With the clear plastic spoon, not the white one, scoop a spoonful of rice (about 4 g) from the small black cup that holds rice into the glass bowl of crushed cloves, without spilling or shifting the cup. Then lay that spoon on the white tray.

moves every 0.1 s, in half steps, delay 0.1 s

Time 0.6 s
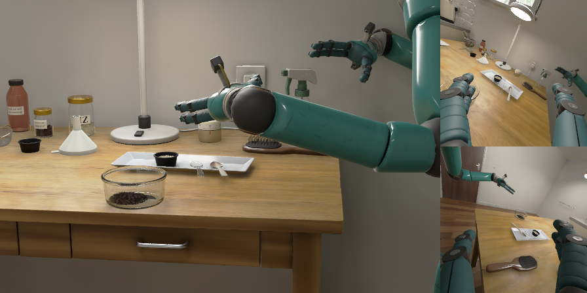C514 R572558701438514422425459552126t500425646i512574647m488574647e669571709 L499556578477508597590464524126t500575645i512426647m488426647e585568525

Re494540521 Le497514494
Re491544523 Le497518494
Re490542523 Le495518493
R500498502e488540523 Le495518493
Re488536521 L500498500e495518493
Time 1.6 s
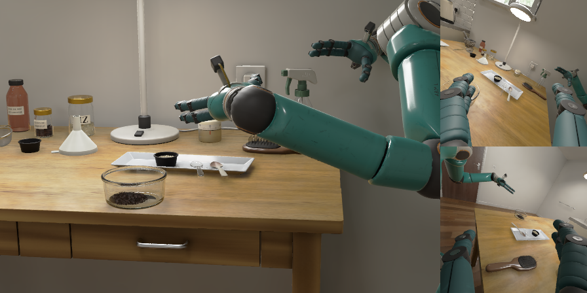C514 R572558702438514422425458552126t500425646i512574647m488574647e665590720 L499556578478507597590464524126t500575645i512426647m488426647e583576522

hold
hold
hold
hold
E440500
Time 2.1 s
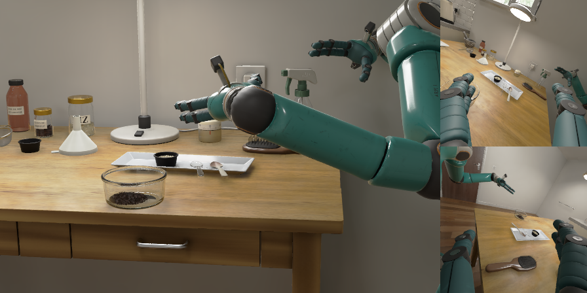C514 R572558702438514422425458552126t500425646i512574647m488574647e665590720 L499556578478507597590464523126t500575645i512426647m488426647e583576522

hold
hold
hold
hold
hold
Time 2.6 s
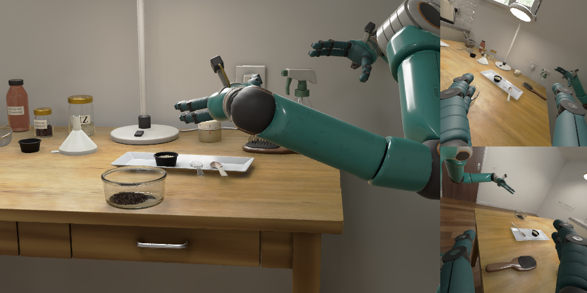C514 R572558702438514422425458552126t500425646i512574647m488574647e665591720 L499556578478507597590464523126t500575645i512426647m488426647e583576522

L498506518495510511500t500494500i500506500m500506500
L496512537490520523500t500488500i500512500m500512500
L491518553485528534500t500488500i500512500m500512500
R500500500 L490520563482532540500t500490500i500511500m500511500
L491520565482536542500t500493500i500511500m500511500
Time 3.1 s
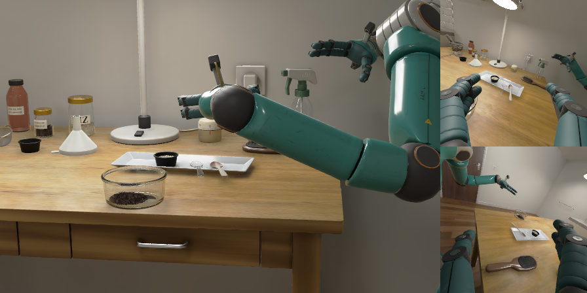C514 R572558702439514422425458552126t500425646i512574647m488574647e665591720 L498559588494513599599489507105t500562646i512440647m488440647e571579525

L492520563484538544500t500495500i500511500m500511500
L492520559484536544500t500495500i500511500m500511500
L492520557486536544500t500494500i500511500m500511500
L491520553488538543500t500492500i500511500m500511500
L491520551488538543500t500492500i500511500m500511500
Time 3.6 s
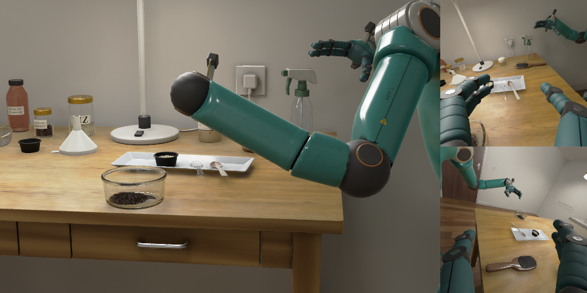C514 R572558702438514422425458552126t500425646i512574647m488574647e665590720 L497565603519527595593525474082t500554646i512455647m488455647e555578532

L491518547490536543500t500491500i500511500m500511500
L493518545492538543500t500491500i500505500m500505500
L493520545492540543500t500491500i500504500m500504500
L492520543492540543500t500491500e450470521
L494518541494540543500t500498499i500504499m500504499e453458513
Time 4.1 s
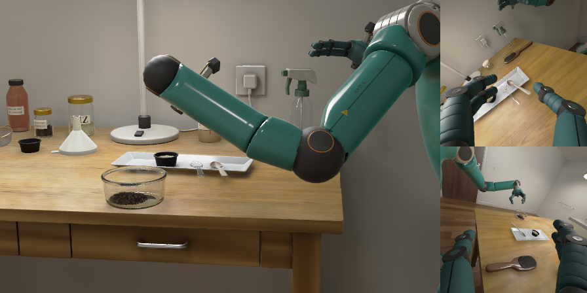C514 R572558702438514422425458552126t500425646i512574647m488574647e665591720 L495571616537545581560555442058t500541646i512465647m488465647e539575541

L494518539494540543500t500489498i500511498m500511498e456466521
L492518537494540543500t500497499i500502499m500502499e458462520
L492520535494542541500t500487498i500507499m500507499e459454516
L493520533494542539500t500501501i500495501m500495501e462462522
L493520531494542539500
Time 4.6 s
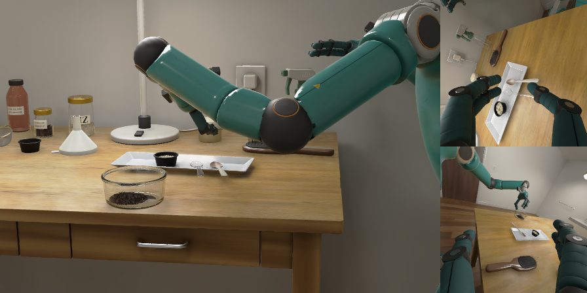C514 R572558702439514422425458552126t500425646i512574647m488574647e665590720 L494577625544565562508566425040t500529644i512473646m488473646e526564546

L493518529494544539500e466464526
L493520529494544539500e468454521
L495520527494544537500e472462523
L495520525492546537500
L494522523492546535500
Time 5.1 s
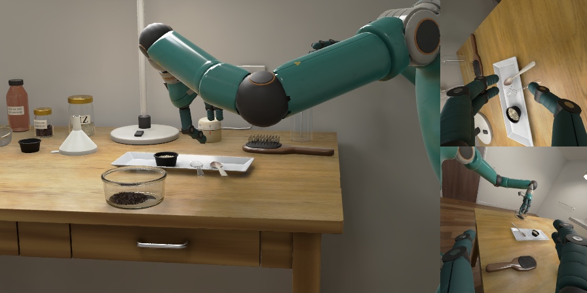C514 R572559702439514422425458552126t500425646i512574647m488574647e665591720 L492583633539583540454555430049t500534646i512468647m488468647e517554554

L494522523489546533500
L494524521487546533500
L494522519487546533500
L496524517485546532500
L495524515483546530500
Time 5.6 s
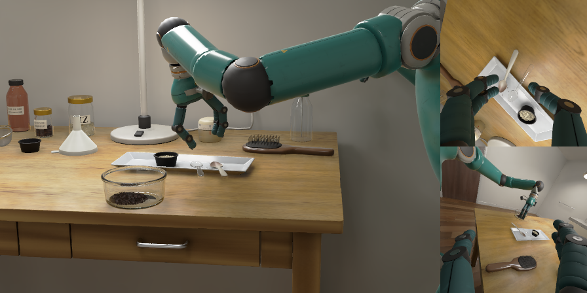C514 R572558702439514422425458552126t500425646i512574647m488574647e665591720 L490590638520597513411523460049t500534646i512467647m488467647e511549565

L495522513485540526500
L495518511488534519500
L497512506491522513500
L498506504495512509500
L500504502498506504500
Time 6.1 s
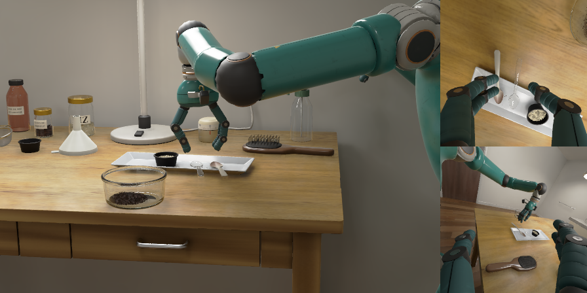C514 R572558702439514422425458552126t500425646i512574647m488574647e665591720 L488594640505600500402505483049t500534646i512467647m488467647e509548570

hold
hold
hold
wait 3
L497508490
L494516483
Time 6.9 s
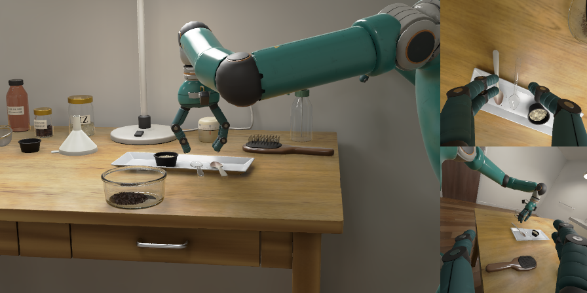C514 R572558702439514422425458552126t500425646i512574647m488574647e665591720 L488595640504600500401504485049t500534646i512467647m488467647e509548570

L494520481
L496518482
L497510490
hold
L500500500
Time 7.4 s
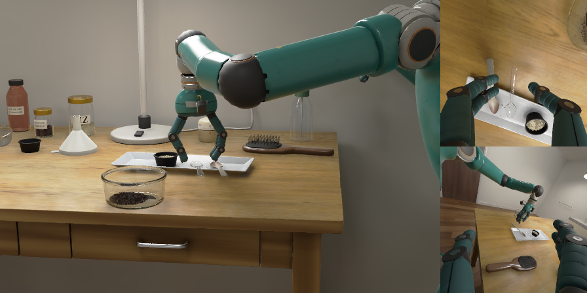C514 R572558702439514422425458552126t500425646i512574647m488574647e665591720 L487599636504600500401504485049t500534646i512467647m488467647e510548566

hold
Lt500495500i500504500m500504500
L500504500t500488500i500512500m500512500
L500510500t500488500i500512500m500512500
L500512500t500492498i500506499m500506499
L500512502t500497500i500502500m500502500
L500512502t500493498i500505499m500505499
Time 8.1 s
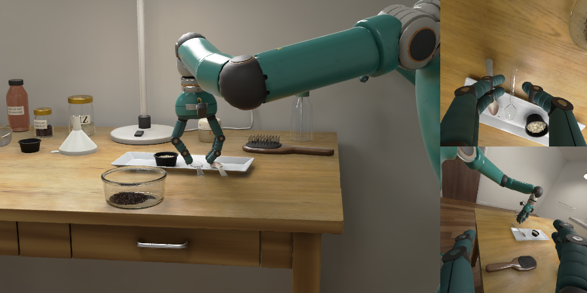C514 R572558702439514422425458552126t500425646i512574647m488574647e665591720 L487600636504600499401504485027t500522645i512478646m488478646e510549566

L500510500t500485495i500512497m500512497
L500510498t500498500i500502500m500502500
L500512500t500506502i500498501m500498501
L500512500i500495502m500495502
L500510500
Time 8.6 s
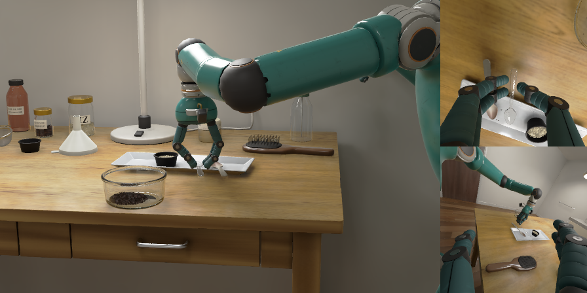C514 R572558702439514422425458552126t500425646i512574647m488574647e665591720 L487604636504600499401504485016t500516644i512483646m488483646e510550566

L500510500
L500510500
L500512500
L500512500
L500510500
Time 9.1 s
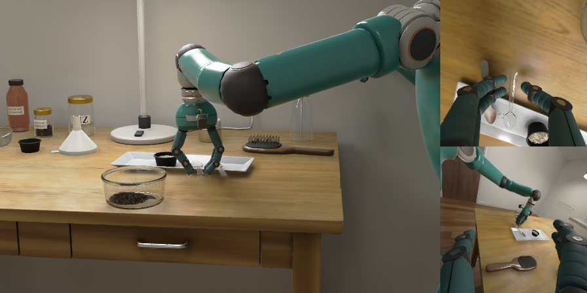C514 R572558702439514422425458552126t500425646i512574647m488574647e665591720 L487607636504600500401504485023t500521645i512481647m488481647e511552566

L500510500
L500510500
L500508500
L500508500
L500508500
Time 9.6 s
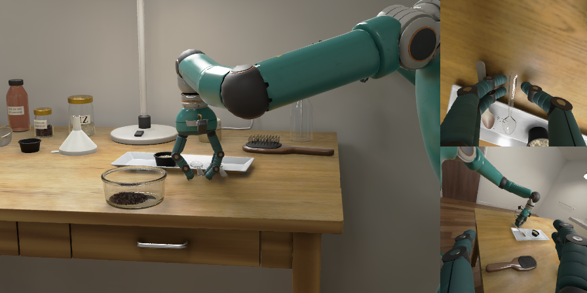C514 R572558702439514422425458552126t500425646i512574647m488574647e665591720 L487609636504600499401504485023t500521645i512481647m488481647e511553567

L500508500
L500500500
hold
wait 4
L502492500
L502484500
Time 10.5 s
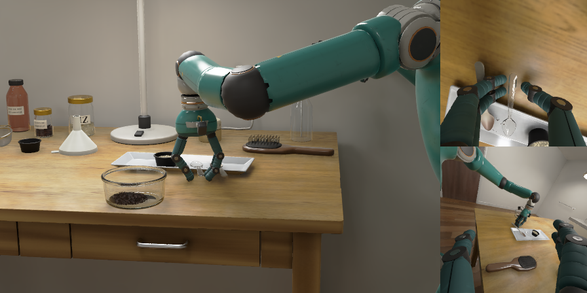C514 R572558702439514422425458552126t500425646i512574647m488574647e665591720 L487610636504600500401504485023t500521645i512481647m488481647e511553567

L500486500
hold
hold
Lt500496500i500504500m500504500
Lt500495500i500505500m500505500
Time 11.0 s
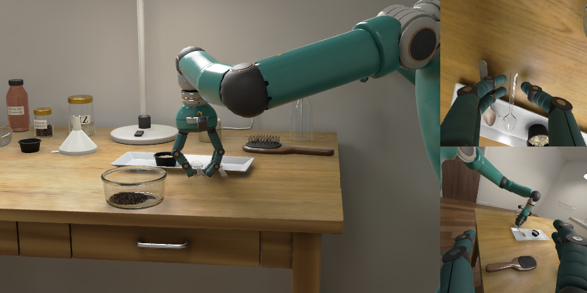C514 R572558702439514422425458552126t500425646i512574647m488574647e665591720 L487607636504600500401504485023t500521645i512481647m488481647e511552566

Lt500495500i500505500m500505500
Lt500495500i500505500m500505500
Lt500495500i500505500m500505500
Lt500495500i500505500m500505500
Lt500499500i500501500m500501500
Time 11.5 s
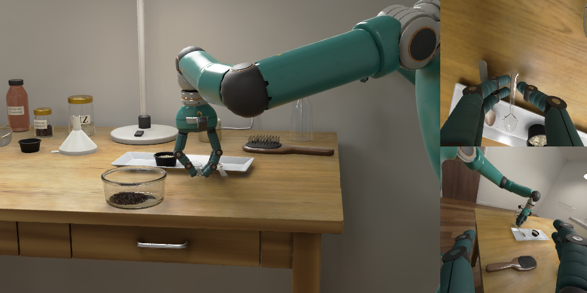C514 R572558702439514422425458552126t500425646i512574647m488574647e665591720 L487607636504600500401504485009t500514646i512488647m488487647e511552566

Lt500497498i500503498m500503498
Lt500494497i500504498m500504498
hold
Li500504499m500504499
hold
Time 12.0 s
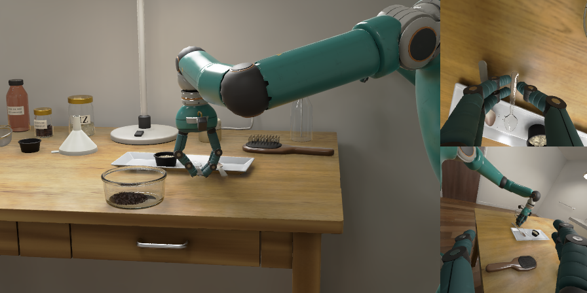C514 R572558702439514422425458552126t500425646i512574647m488574647e665591720 L487607636504600500401504485009t500513645i512488647m488488647e511552566

hold
Li500505498m500505498
hold
hold
hold
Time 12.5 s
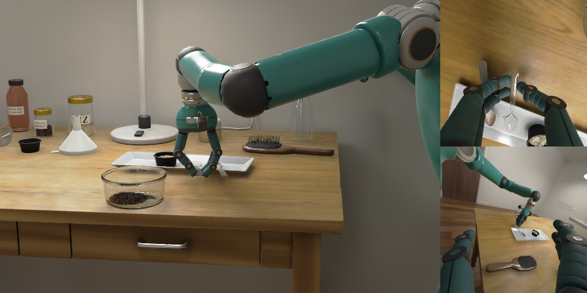C514 R572558702439514422425458552126t500425646i512574647m488574647e665591720 L487607636504600500401504485008t500513645i512488647m488488647e511552566

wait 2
L496482500494502501500t500491497i500506498m500506498
L490464501488506499500t500489496i500508497m500508497
L486450503482508498500
L484444504478508498500i500509497e477458547
L479442506476512500500e477446549
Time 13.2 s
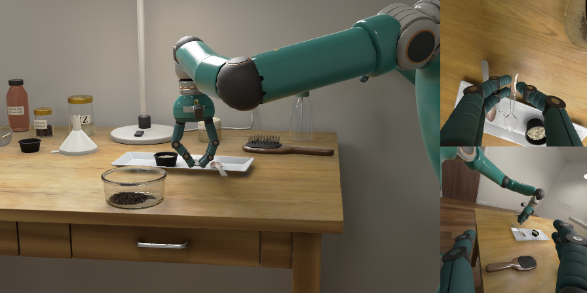C514 R572558702439514422425458552126t500425646i512574647m488574647e665591720 L485601636504599491401503488007t500513645i512488647m488488647e508549572

L473446507474516503500e480452556
L469456507472518505500e484462560
L463464510471520507500e488466560
L463468512471522507500e490468561
L463472514473522507500e494464559
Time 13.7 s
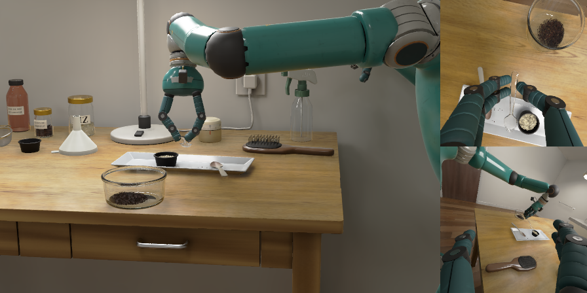C514 R572558702439514422425458552126t500425646i512574647m488574647e665591720 L477587637498594466400499503007t500513645i512488647m488488647e504537587

L463474516473524509500e496458561
L466476518471524509500e500460560
L468478517471524509500e502468560
L468478519473524509500e504474558
L468480521473522509500e508478557
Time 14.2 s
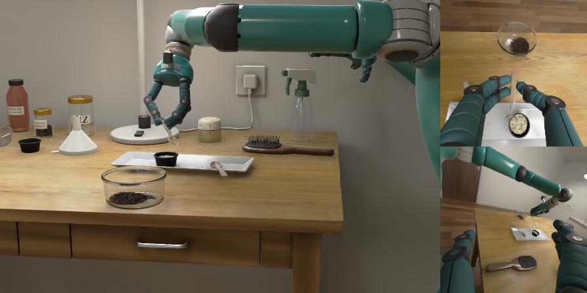C514 R572559702439514422425458552126t500425646i512574647m488574647e665591720 L467580641481581444404495526007t500513645i512488647m488488647e503527604

L470482523471522509500e512480557
L475480527471524509500e514478557
L477484527473524509500e514482555
L483488528473522513500e516486553
L493492529473522515500e517486548
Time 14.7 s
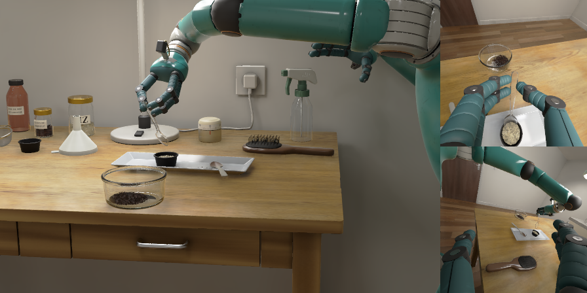C514 R572559702439514422425458552126t500425646i512574647m488574647e665591720 L459574648461561431412497547007t500513645i512488647m488488647e507521620

L503494530473522515500e519486544
L509498527478518516500e518490538
L508502519485512514500e513496529
L507502511491508507500e508498517
L505500506494504503500e505498508
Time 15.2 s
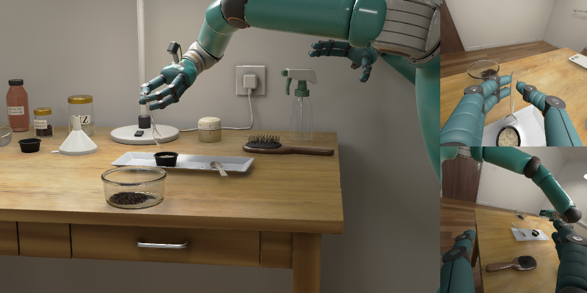C514 R572559702439514422425458552126t500425646i512574647m488574647e665591720 L459572655442539429422497562007t500513645i512488647m488488647e511519631

hold
hold
hold
hold
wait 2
L500510500
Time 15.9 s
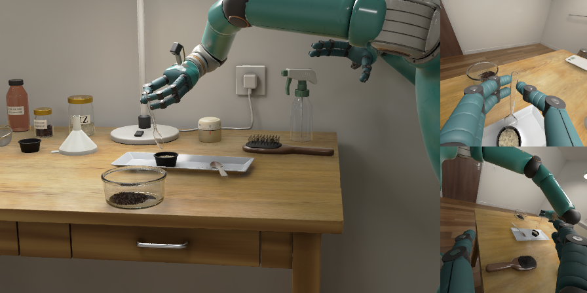C514 R572558702439514422425458552126t500425646i512574647m488574647e665591720 L459572655440537429423498564007t500513645i512488647m488488647e512518632

L500518500
L500522502500502500500
L500520502
L500518500
L500514498502500498500
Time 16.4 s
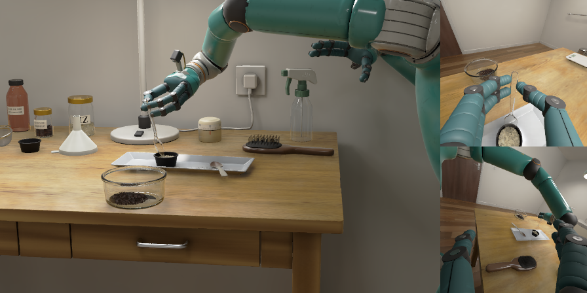C514 R572558702439514422425458552126t500425646i512574647m488574647e665591720 L459577656440536429423498564007t500513645i512488647m488488647e512521633

L498512498506500495500
L498510498505500493500
L498510496505500493500
L496510496507500493500
L496510496509500493500
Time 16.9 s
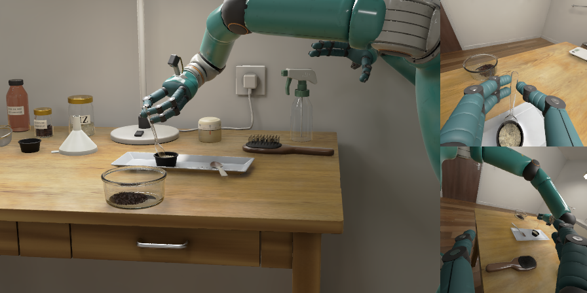C514 R572558702439514422425458552126t500425646i512574647m488574647e665591720 L459581655442544431423499564007t500513645i512488647m488488647e511522631

L495508494509500493500
L495508494507500493500
L495508494507500493500
L495508494509500493500
L495508494509500491500
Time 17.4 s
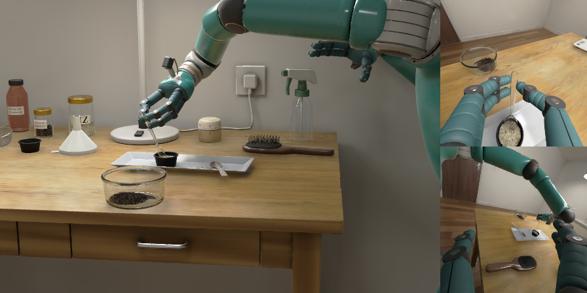C514 R572558702439514422425458552126t500425646i512574647m488574647e665591720 L458583654445552435423499564007t500513645i512488647m488488647e510521628

L495510494509500491500
L495510494509500491500
L495508494509500491500
L495508494509500493500
L495508494509500493500
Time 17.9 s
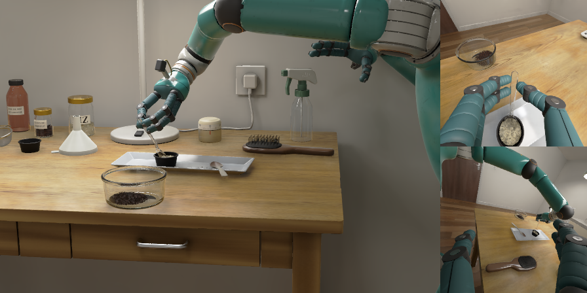C514 R572558702439514422425458552126t500425646i512574647m488574647e665591720 L456586652450562440423500564007t500513645i512488647m488488647e508520623

L495508494509500491500
L493508495511500491500
L495508494511500491500
L497510494509498491500
L497510494509498491500
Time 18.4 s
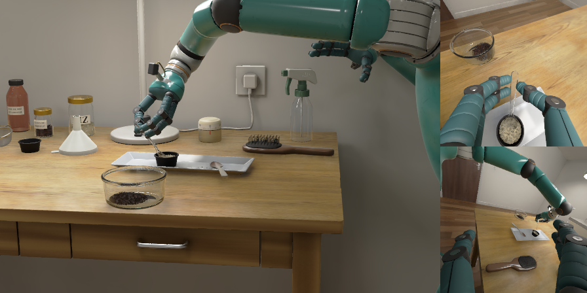C514 R572558702439514422425458552126t500425646i512574647m488574647e665591720 L455588651455571446423500564007t500513645i512488647m488488646e506520618

L497510494511498491500
L497510494511496491500
L497508494511496491500
L497508494511496491500
L497508492511496491500
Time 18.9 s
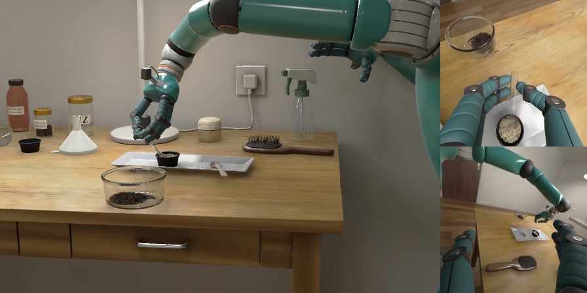C514 R572558702439514422425458552126t500425646i512574647m488574647e665591720 L455591650464580452421501561007t500513645i512488647m488488646e505520614

L497508490513496491500
L497506490511494491500
L497506490511492491500e499494488
L499506490511492493500
L501504490511492493500
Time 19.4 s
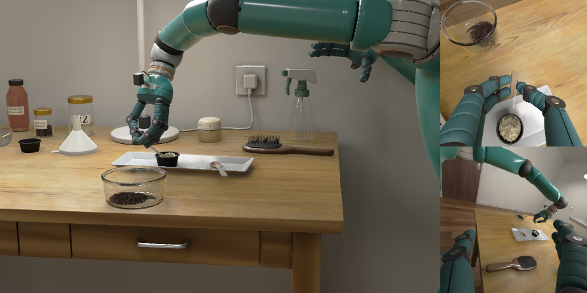C514 R572559702439514422425458552126t500425646i512574647m488574647e665591720 L454593647474588459418502557007t500513645i512488647m488488646e504520609

L501506488511492491500
L499506488511492493500
L501506490511492493500
L503506492511492493500
L503506490510490495500
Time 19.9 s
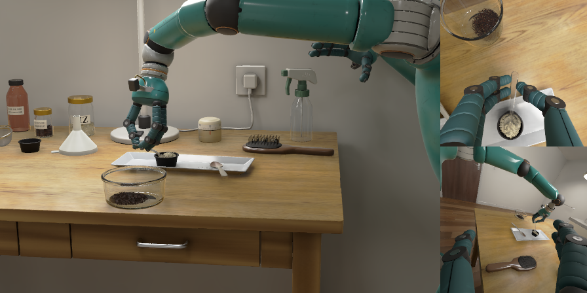C514 R572558702439514422425458552126t500425646i512574647m488574647e665591720 L455595645483593467414502551007t500513645i512488647m488488647e504519604

L503506490512490495500
L503508492511490493500
L505508489513490493500
L505508489515490492500
L507508487515488492500
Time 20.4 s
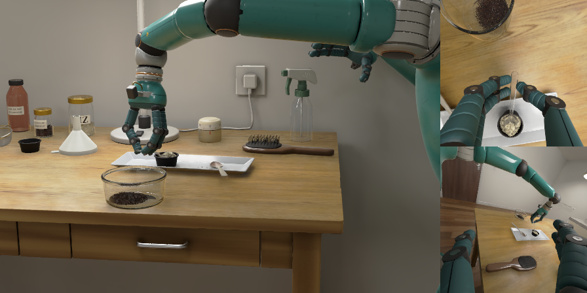C514 R572558702439514422425458552126t500425646i512574647m488574647e665591720 L456597642492597477409502542007t500513645i512488647m488488647e503520598

L507510487515488492500
L507510489517488494500
L509510491517486494500
L509506491517488492500
L507506491517488492500
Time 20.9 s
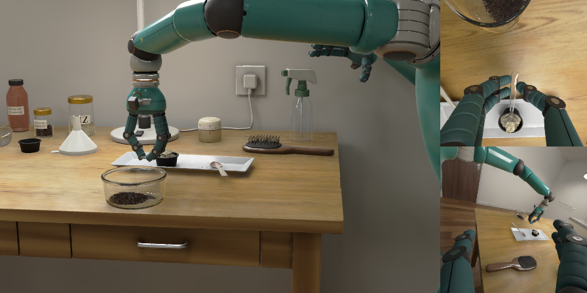C514 R572558702439514422425458552126t500425646i512574647m488574647e665591720 L459600639500600492405503531007t500513645i512488647m488488647e504520590

L507504493516490494500
L506502495510494497500
hold
L500500500
hold
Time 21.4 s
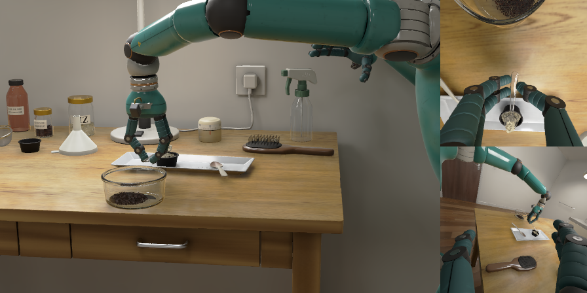C514 R572558702439514422425458552126t500425646i512574647m488574647e665591720 L460600639504600501403504526007t500513645i512488647m488488647e504519584

hold
hold
L499496490500498500500
L498490478
L498484466502496500500
